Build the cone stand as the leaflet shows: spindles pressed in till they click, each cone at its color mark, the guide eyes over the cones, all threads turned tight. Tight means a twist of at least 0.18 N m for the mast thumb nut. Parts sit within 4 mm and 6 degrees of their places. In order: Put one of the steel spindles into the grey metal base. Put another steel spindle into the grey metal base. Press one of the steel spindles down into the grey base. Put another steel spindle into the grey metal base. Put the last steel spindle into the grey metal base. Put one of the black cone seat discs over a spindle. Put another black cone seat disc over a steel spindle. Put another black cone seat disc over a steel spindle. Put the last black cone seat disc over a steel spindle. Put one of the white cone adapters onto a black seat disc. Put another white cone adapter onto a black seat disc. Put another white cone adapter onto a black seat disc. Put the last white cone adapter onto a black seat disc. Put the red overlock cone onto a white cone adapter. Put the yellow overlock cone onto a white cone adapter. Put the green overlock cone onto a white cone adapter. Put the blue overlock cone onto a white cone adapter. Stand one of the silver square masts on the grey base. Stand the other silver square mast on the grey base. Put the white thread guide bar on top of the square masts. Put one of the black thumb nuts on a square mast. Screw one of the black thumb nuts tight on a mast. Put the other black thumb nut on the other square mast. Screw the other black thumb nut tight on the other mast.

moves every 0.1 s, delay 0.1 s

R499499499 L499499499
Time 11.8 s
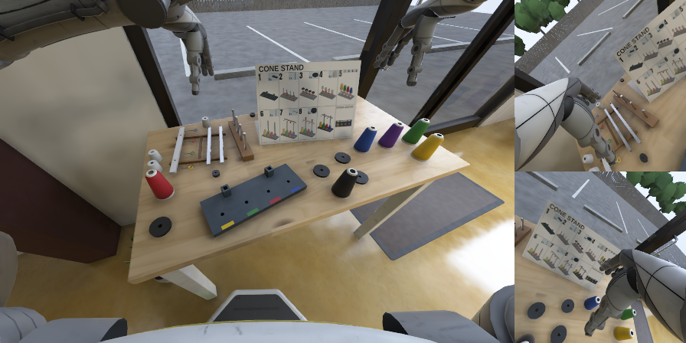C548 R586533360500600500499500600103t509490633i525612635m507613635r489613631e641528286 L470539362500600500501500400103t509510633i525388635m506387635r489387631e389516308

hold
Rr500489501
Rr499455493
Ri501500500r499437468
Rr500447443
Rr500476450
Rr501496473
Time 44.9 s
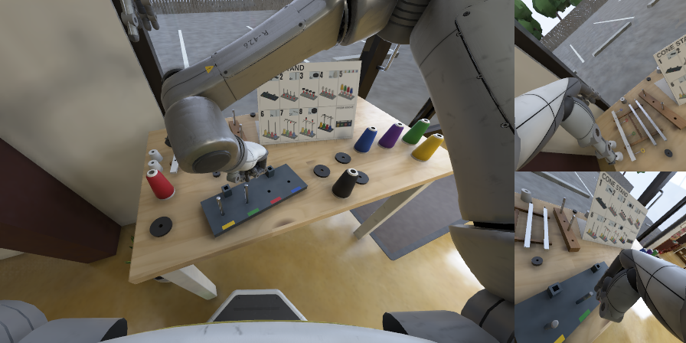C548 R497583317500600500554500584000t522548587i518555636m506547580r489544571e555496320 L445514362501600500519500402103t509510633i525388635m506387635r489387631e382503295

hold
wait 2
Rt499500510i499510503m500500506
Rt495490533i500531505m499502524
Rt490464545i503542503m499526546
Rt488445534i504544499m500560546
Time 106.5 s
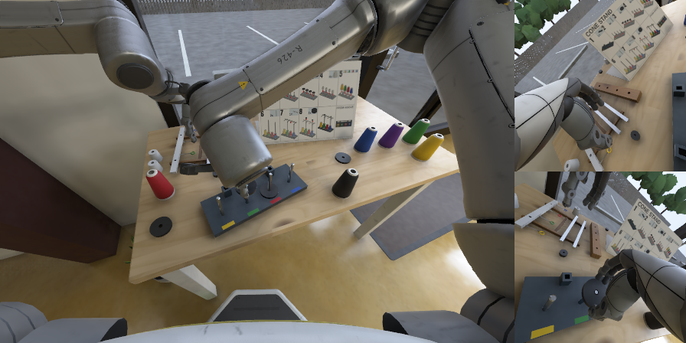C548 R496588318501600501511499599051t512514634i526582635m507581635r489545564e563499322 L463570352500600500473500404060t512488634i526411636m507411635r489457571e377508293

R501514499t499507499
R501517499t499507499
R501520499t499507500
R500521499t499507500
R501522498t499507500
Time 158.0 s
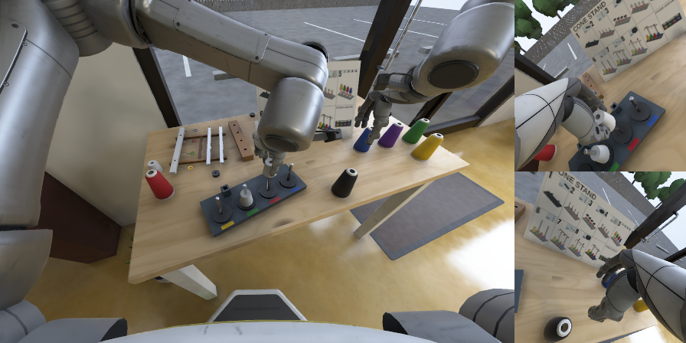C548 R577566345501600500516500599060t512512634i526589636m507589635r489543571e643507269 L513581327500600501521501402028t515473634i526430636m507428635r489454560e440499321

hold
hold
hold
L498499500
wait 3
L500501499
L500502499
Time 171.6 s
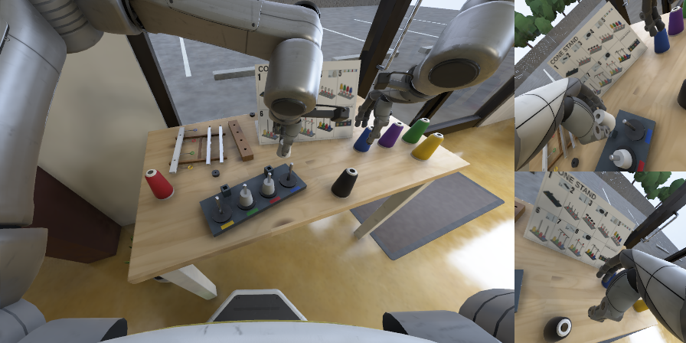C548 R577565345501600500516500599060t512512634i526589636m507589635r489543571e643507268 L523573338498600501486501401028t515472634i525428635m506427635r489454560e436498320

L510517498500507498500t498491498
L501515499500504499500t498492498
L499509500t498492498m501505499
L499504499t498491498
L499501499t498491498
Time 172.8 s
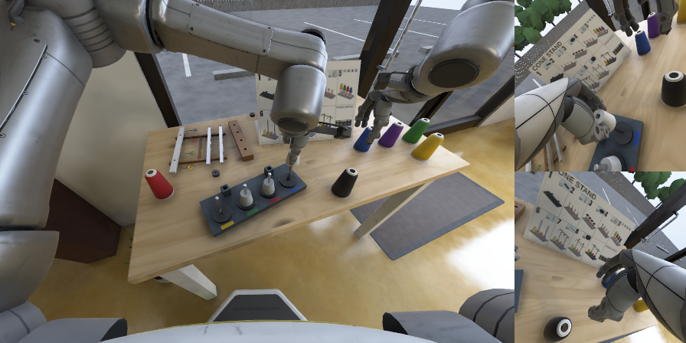C548 R577565345501600500516500599060t512512634i526589636m507589635r489543571e643507268 L530581337500600501474501403028t515472634i525428635m507427636r489454560e441504323

Lt498492498
Lt497492498
Lt497492498
L499500498t497492498
Lt497492498
L499500498t497492498
L499500499t497492498i500503499
L499502499t497492498
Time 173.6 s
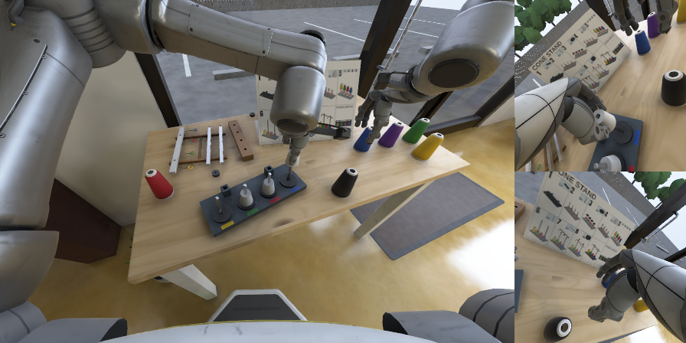C548 R577565345501600500516500599060t512512634i526589636m507589635r489543571e643507268 L530581337500600501474501403028t515472634i525428635m507427636r489454560e441504323

L499504499t497491498
L499506499t497491498m499505498
L499507499t497491498
L499510499t498491498
L499513499t498491498
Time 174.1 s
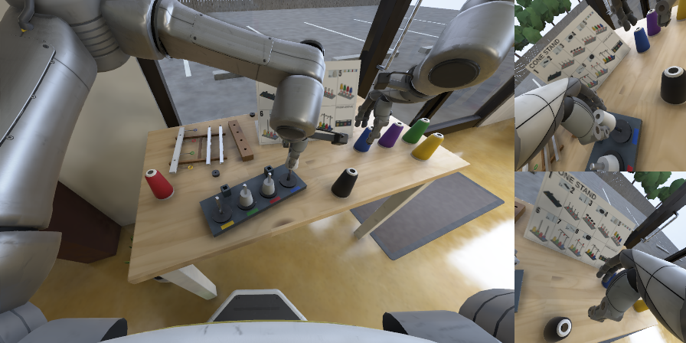C548 R577565345501600500516500599060t512512634i526589636m507589635r489543571e643507268 L530585337499600501474501403028t515472634i526428635m507428635r489454560e441505324

L499517499t498491498
L499520499t498491498
L499521499t498491498
L499520499t498491498
L499517499t498491498
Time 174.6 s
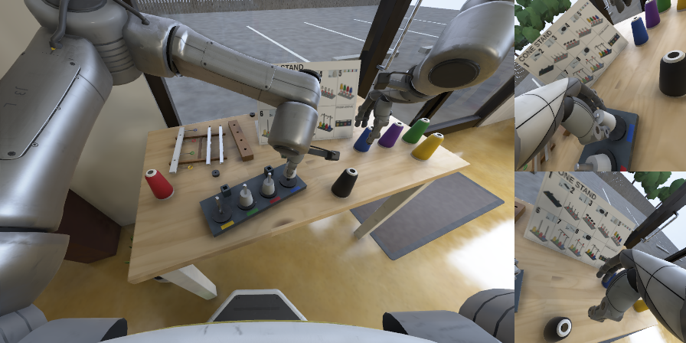C548 R577565345501600500516500599060t512512634i526589636m507589635r489543571e643507268 L529595337499600501474501403028t515472634i526428635m507428635r489454560e443511326

L499514499t498491498
L499510499t498491498
L499507499t498491498
L499503499t498491498
L499501499t498491498
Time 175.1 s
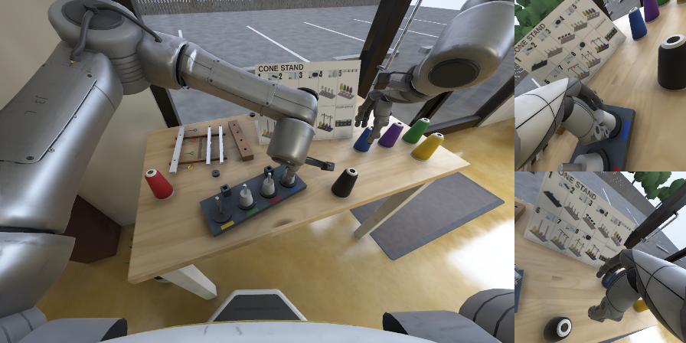C548 R577565345501600500516500599060t512512634i526589636m507589635r489543571e643507268 L530602337499600501474501403028t515472634i526428635m507428635r489454560e445516327

L499500499t498491498
Lt498491498
Lt498491498
Lt498491498
Lt498491498
Lt499496499i500501500m500503499
Lt500501500i500501500m500501500
Li500499500m500499500
hold
Lt500501500i500498500m500498500
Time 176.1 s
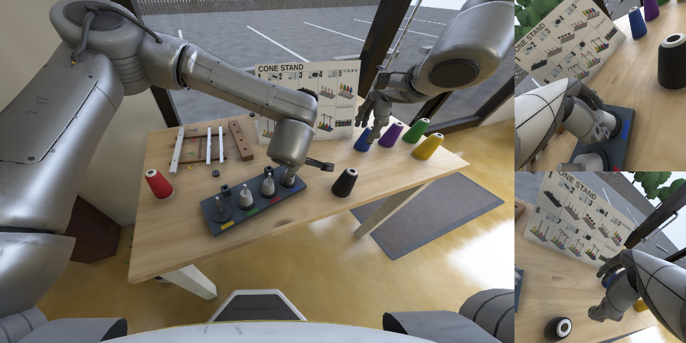C548 R577565345501600500516500599060t512512634i526589636m507589635r489543571e643507268 L530602337500600501474501403030t515474634i526428635m507427635r489454560e445516327

Li500498500
Lt500503500i500497500m500497500
hold
Lt500501500i500498500m500497500r500502505
Li500498500
Lr500501507
Lr500501506
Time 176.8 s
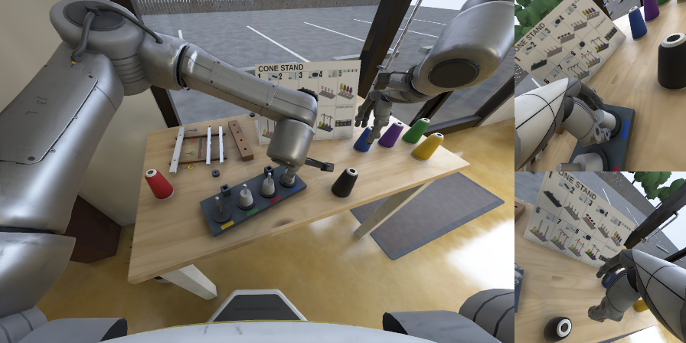C548 R577565345501600500516500599060t512512634i526589636m507589635r489543571e643507268 L530602337500600501474501403037t514476634i526423635m507422635r489455564e445516327

L499492499r500501505
L499480499r500501503
L499466499r500500502
L499455499
L499454499
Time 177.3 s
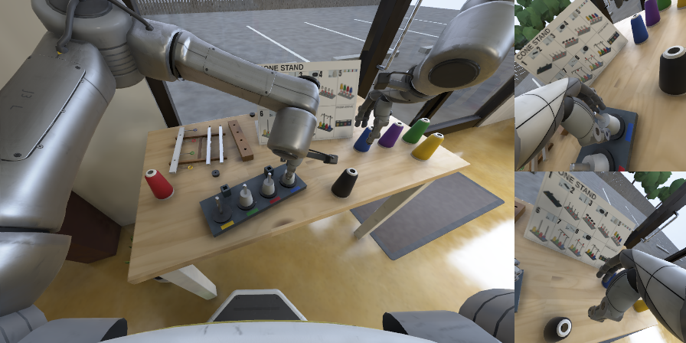C548 R577565345501600500516500599060t512512634i526589636m507589635r489543571e643507268 L529596337500600501474501403037t514476634i526423635m507422635r489457570e443511326

L499461499
L499471499
L499480499
L499489499
L499495499
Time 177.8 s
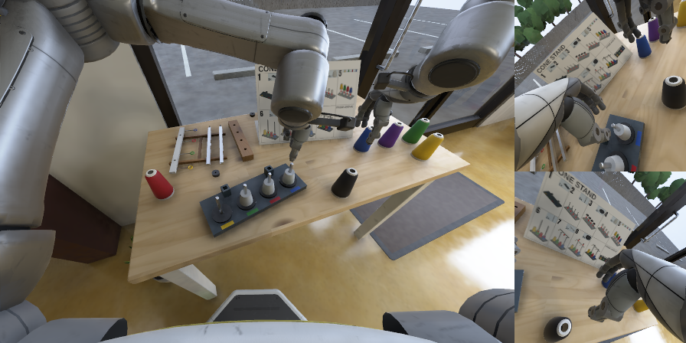C548 R577565345501600500516500599060t512512634i526589636m507589635r489543571e643507268 L529576337500600501474501403037t514476634i526423635m507422635r489456571e439501322

hold
hold
L499499499
R499496499e499495501 L499496499e501495500
R499490499e499489501 L499490499e501490500
R499483498e500484501 L499484499e501485501
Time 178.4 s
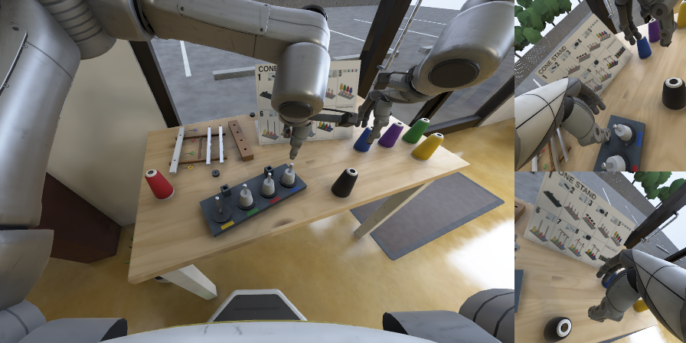C548 R577565345501600500516500599060t512512634i526589636m507589635r489543571e643506268 L529574337499600501474501403037t514476634i526423635m507422635r489456571e439500321

R499479498e500481502 L499480499e500482501
R499475499e499479501 L499475499e500479500
R499473499e499479501 L499473499e499479499
R499476499e500480501 L499476499e500480500
R499478499e500480502 L499479499e500481501
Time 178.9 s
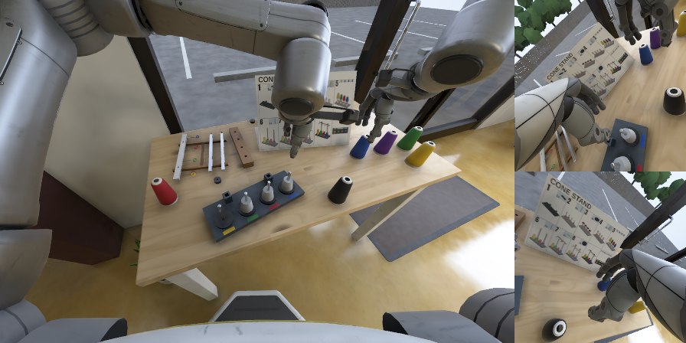C548 R577564345501600500516500599060t512512634i526589636m507589635r489543571e643506268 L529573337500600501474501403037t514476634i526423635m507422635r489456571e439499321

R499479499e500480502 L499479499e501481501
R499479499e500479502 L499478499e500481501
R499478499e499479502 L499478498e501481501
R498478499e499479502 L499479498e501481501
R498479499e500480502 L499480499e501481501
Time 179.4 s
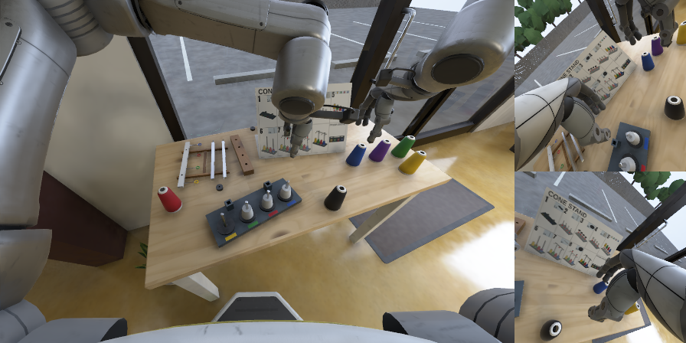C548 R577564345501600500516500599060t512512634i526589636m507589635r489543571e643506268 L529573337500600501474501403037t514476634i526423635m507422635r489456571e439499321

R499479499e500480501 L499479499e500481501
R499479499e500480501 L499479499e500482501
R499478498e500481501 L499479499e500482501
R499479498e500481501 L499479499e500482501
R499481499e500481502 L499481499e501483501
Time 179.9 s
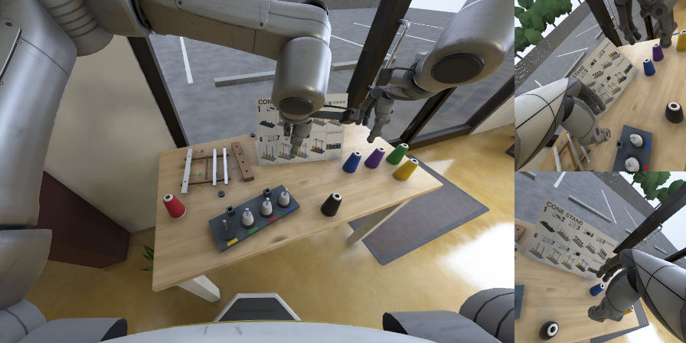C548 R577564345501600500516500599060t512512634i526589636m507589635r489543571e643506268 L529573337500600501474501403037t514476634i526423635m507422635r489456571e439499321

R499485499e500482503 L499486499e501485502
R499492499e500488503 L499492498e501491502
hold
hold
hold
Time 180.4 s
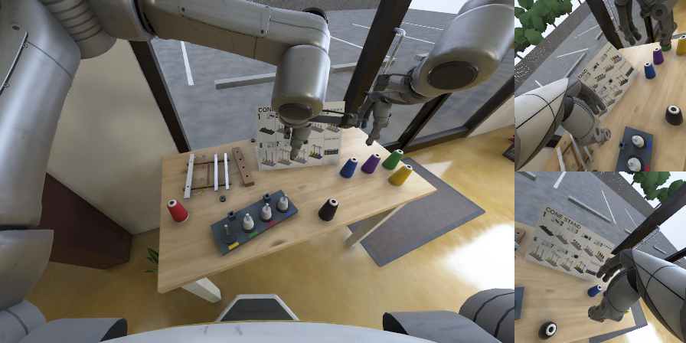C548 R577566345501600500516500599060t512512634i526589636m507589635r489543571e643507268 L530575337500600501474501403037t514476634i526423635m507422635r489456571e439500321

hold
hold
B501499500
B505495499
B512489498
L501500501 B518482498
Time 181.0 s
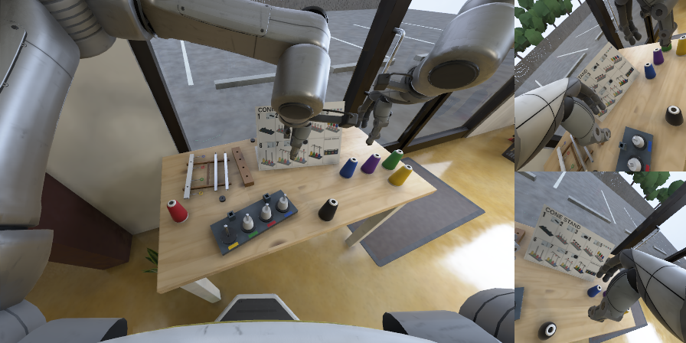C548 R577565345501600501516499599060t512512634i526589636m507589635r489543571e644507269 L530574337500600501474501403037t514476634i526423635m507422635r489456571e440500322

B523477497
B529472496
B534467495
B538463495
B541459495
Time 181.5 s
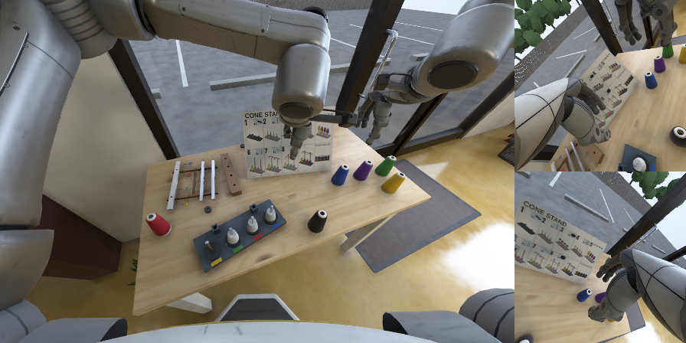C548 R577566345501600500516500599060t512512634i526589636m507589635r489543571e645507270 L530575337500600501474501403037t514476634i526423635m507422635r489456571e442500324

B545456494
B547453493
B549452493
B550451493
B550450493
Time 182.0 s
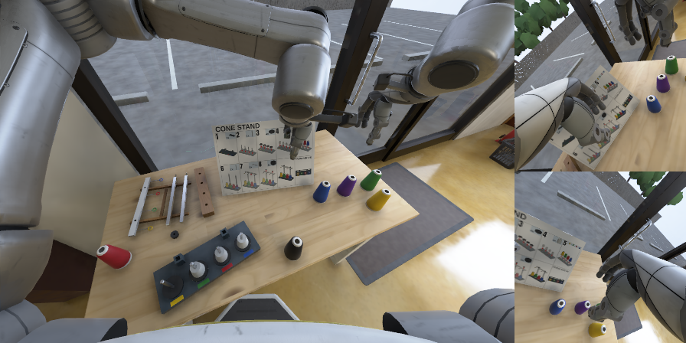C548 R577566345501600500516500599060t512512634i526589636m507589635r489543571e643507268 L530575337499600501474501403037t514476634i526423635m507422635r489456571e440500321

B549451494
B548453494
R498498498 B546455493
B544457494
B540460495
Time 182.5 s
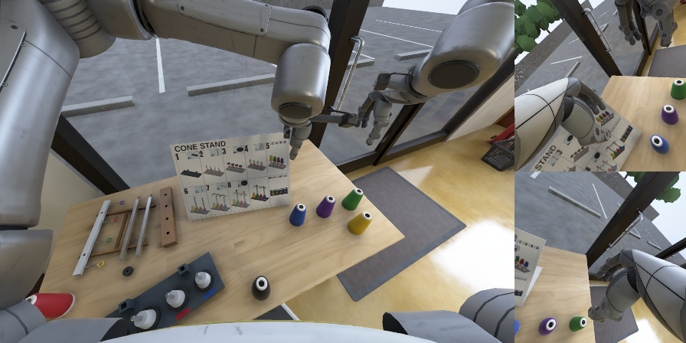C548 R577566344501600500516500599060t512512634i526589636m507589635r489543571e643506268 L529575337499600501474501403037t514476634i526423635m507422635r489456571e439500321

B536465495
B531470495
B526474496
B521480498
B515486498
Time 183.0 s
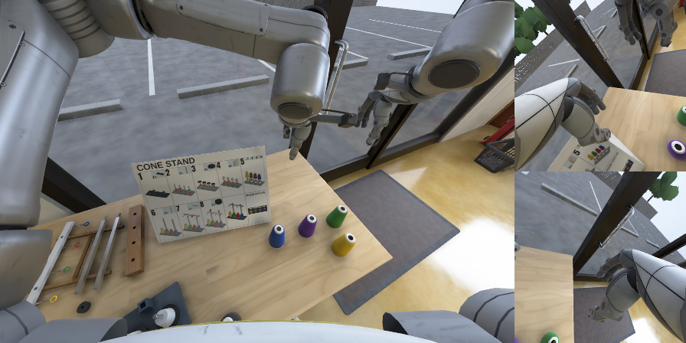C548 R576566344500600500516500599060t512512634i526589636m507589635r489543571e642506267 L529575336499600501474501403037t514476634i526423635m507422635r489456571e438500320

B509491498
hold
hold
hold
hold
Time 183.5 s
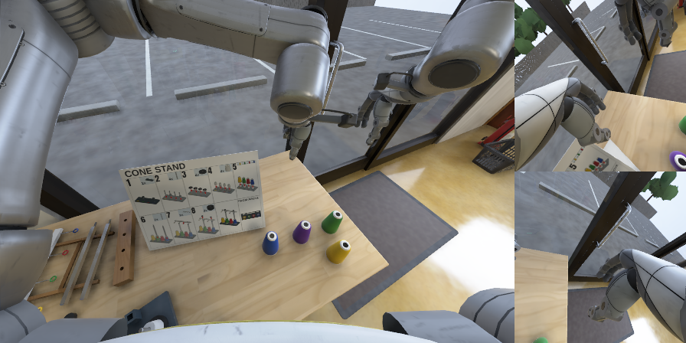C548 R576565344501600500516500599060t512512634i526589636m507589635r489543571e643506268 L529575336499600501474501403037t514476634i526423635m507422635r489456571e439500321

hold
hold
hold
hold
L484499501500493500500t500501500i500499500
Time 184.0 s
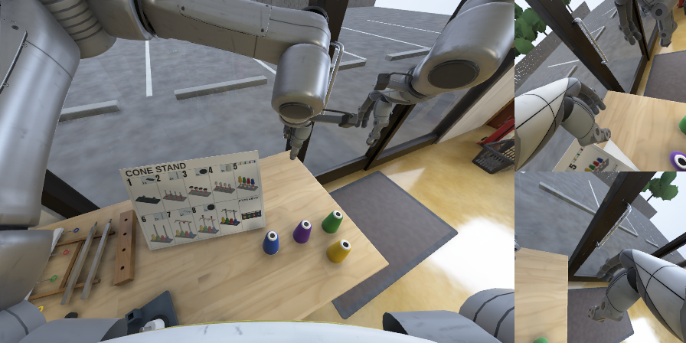C548 R577566345501600500516500599060t512512634i526589636m507589635r489543571e643506268 L529575337499600501474501403037t514476634i526423635m507422635r489456571e439500321

L470499505500485500500t500502500i500498500m500498500
L457499509500479500500
L448499511500475500500
L444500511500473500500
L444500511500472501500
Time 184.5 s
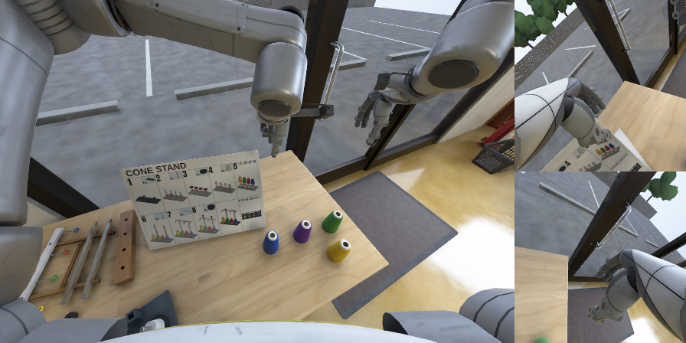C548 R577566345501600500516500599060t512512634i526589636m507589635r489543571e643506268 L513575341500600501503501400041t514478634i526421635m507420636r489456571e430498319

L445499511500471501500
L445499512500472501500
L444499512500472501500e475500491
R499499499 L443499512500472501500e475501491
L444499512500472501500e476503492
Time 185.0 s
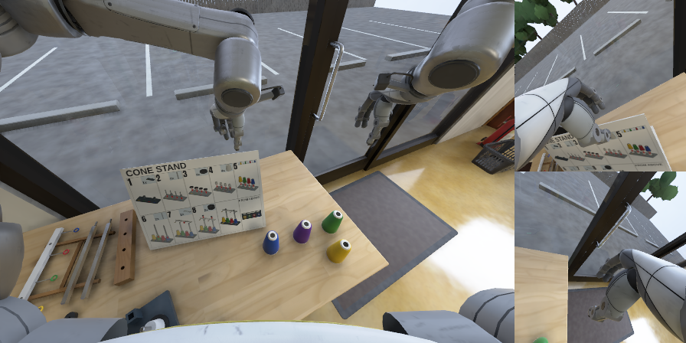C548 R577566345501600500516500599060t512512634i526589636m507589635r489543571e643506268 L483575348500600500553500415041t514478634i526421635m507420636r489456571e415498315

L444499511500472501500
L444500511500472501500
L444500511500472501500
L444499512500472501500
L444500512500472501500e484501490
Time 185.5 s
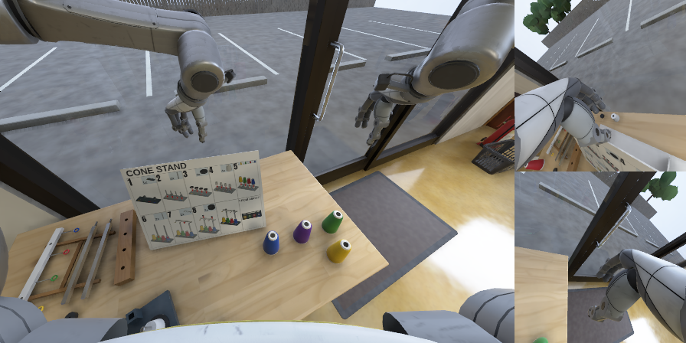C548 R577566345501600500516500599060t512512634i526589636m507589635r489543571e643507268 L457575354500600500586500448041t514478634i526421635m507420636r489456571e401501309

L444500512500472500500e488496489
L445500511500472500500e488502492
L450509510500472501500e489512499
L457521509500472501500e494519507
L474537505500473501500
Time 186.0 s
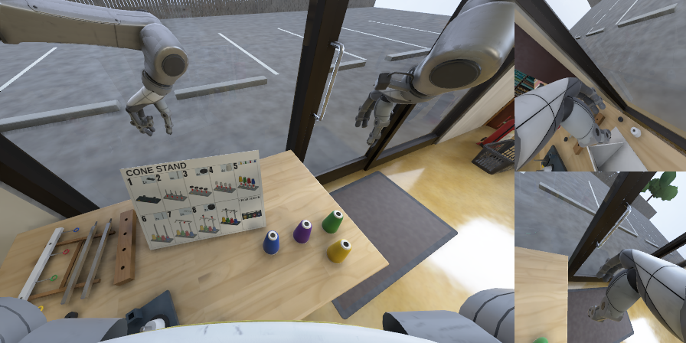C548 R577565345501600500516499599060t512512634i526589636m507589635r489543571e643506268 L427575361500600500600500499041t514478634i526421635m507420636r489456571e392502305

L491549501501474501500
L499555499501477501500
L500555499500483500500
L500554498500491500500
L500554498
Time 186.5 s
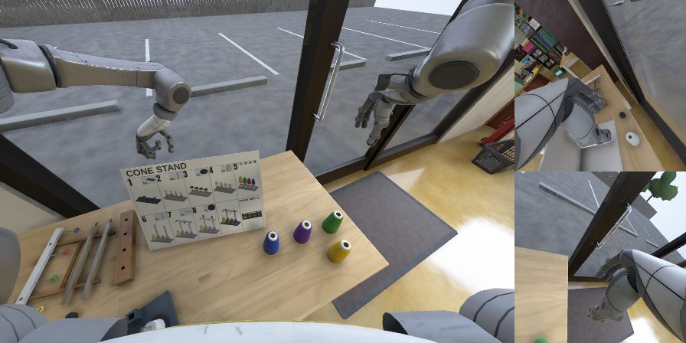C548 R577566345501600500516500599060t512512634i526589636m507589635r489543571e643507268 L418603363499600499588501547041t514478634i526421635m507420636r489456571e394520313

L500554499
L500553499e510531511
L500545499
L500535499
L500524498
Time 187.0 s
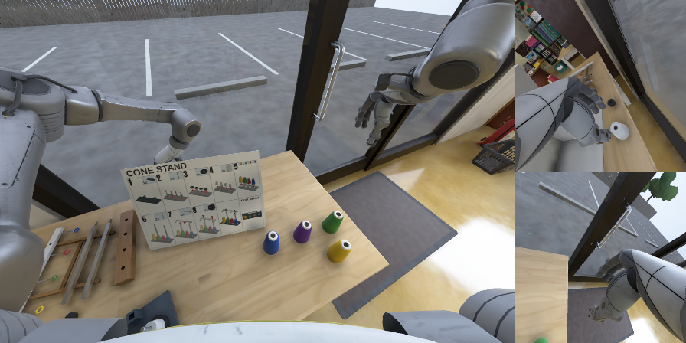C548 R577566345501600500516499599060t512512634i526589636m507589635r489543571e644507268 L418630363499600499587501549041t514478634i526421635m507420636r489456571e398536319

L499515498
L499506499501500500500
hold
L500499499
hold
hold
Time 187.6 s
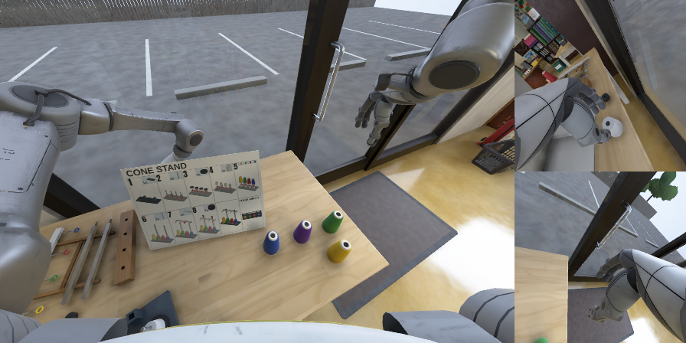C548 R577566345501600500516500599060t512512634i526589636m507589635r489543571e644507268 L418640363499600499587501549041t514478634i526421635m507420636r489456571e399541320

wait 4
L501505499
L501512498
L500516498
L500517499
L500514499
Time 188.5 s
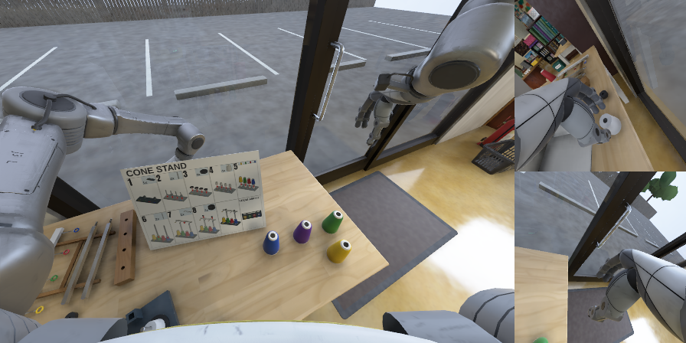C548 R577566345501600500516500599060t512512634i526589636m507589635r489543571e644507268 L418644363499600499587501549041t514478634i526421635m507420636r489456571e400545321

L499510499
L499506499
L500504499
hold
hold
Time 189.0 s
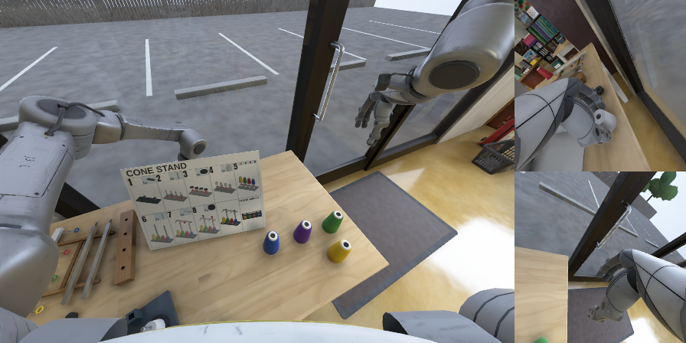C548 R577566344501600500516500599060t512512634i526589636m507589635r489543571e644507268 L418650363499600499587501549041t514478634i526421635m507420636r489456571e402549321

hold
Lt501496500i500503500m500504500
Lt501495500i500504500m500505500
Lt501495500i500504500m500505500
Lt501496500i500504500m500505500
Lt501496500i500504500m500505500
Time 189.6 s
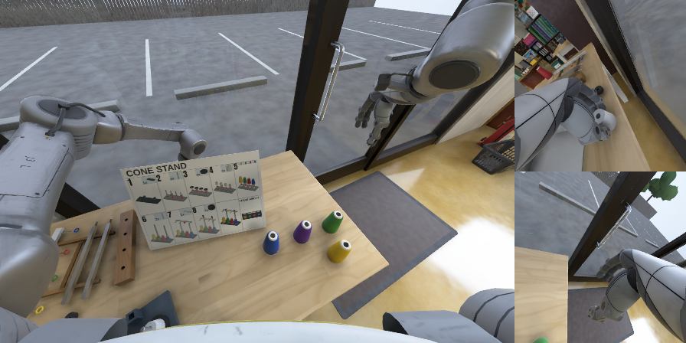C548 R577566345501600500516500599060t512512634i526589636m507589635r489543571e644507268 L419650363499600500587501549032t515473634i526425635m507425636r489456571e402549321

Lt500501500i500504500m500501500
L499500499i500504500
Lt500496499i499500500m500503499
Lt501490498i499501499m500505498r500500497
Lt501493499i499499500m500503499
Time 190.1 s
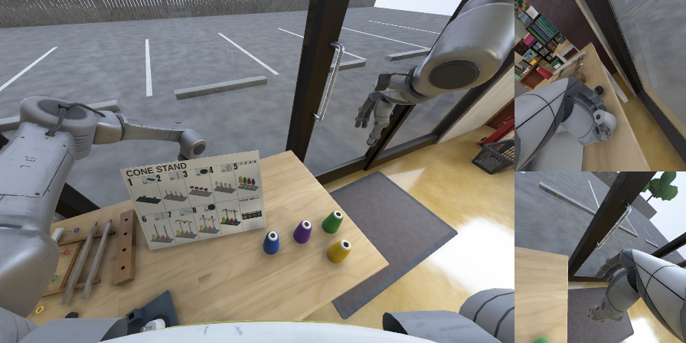C548 R577566345501600500516500599060t512512634i526589636m507589635r489543571e644507268 L418650363499600500587501549029t515473634i526428635m507427636r489456571e402549321

Lt501494499i500501500m500504499r500500497
Lt500494499i500502500r500500497
Lt500494499r500500497
Lt500494499r500500497
Lt500493499r500499497
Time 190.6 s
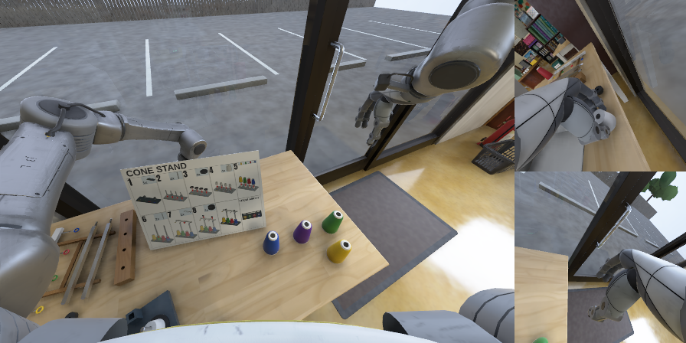C548 R577566345501600500516500599060t512512634i526589636m507589635r489543571e644507268 L418650363499600499587501549028t515472634i526427635m507427636r489456566e402549321

Lt500493499
Lt500493499
L500492499
L500480499
L499467499
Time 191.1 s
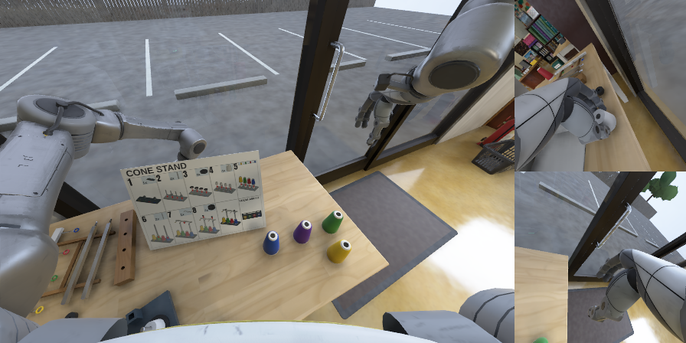C548 R577566344501600500516500599060t512512634i526589636m507589635r489543571e644507268 L419648363499600499587501549028t515472634i526427635m507427636r489455563e401548321

L499456499
L500450499t500493498m500505498r500499499
L500448499t500492498i500503499
L499448499t500492498m500506498r500499498
L499449499t500492498e498470493
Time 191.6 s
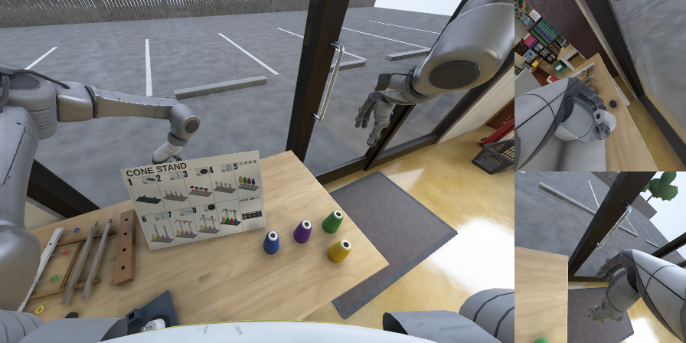C548 R577566345501600500516500599060t512512634i526589636m507589635r489543571e644507268 L418623363499600500587500549028t515472634i526428635m507427636r489454563e396533318

L500449499t500492498r500499498
L500449499t500492498
L499449499t500492498
L499449499t500491498e506467492
L500449499t500491498e512461492
